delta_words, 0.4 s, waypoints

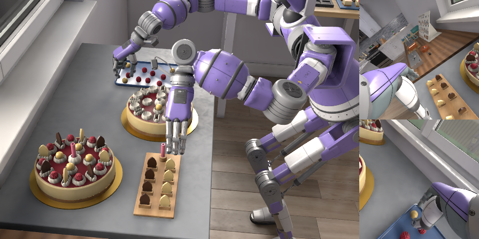R -173 915 1529, 0 100 0, -96 0 -27, 20, tips 15 22 125, 15 72 126, 6 43 74, -10 40 66. L 15 773 979, 0 100 0, 8 0 100, 96, tips 15 12 123, 21 -106 124, 4 -106 125, -13 -107 122. Base. Camera 1756, 2 59 81, 100 -4 0

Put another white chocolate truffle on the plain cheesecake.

R down 18 close 12t500508500i501489500m500500499r500500500 L right 0
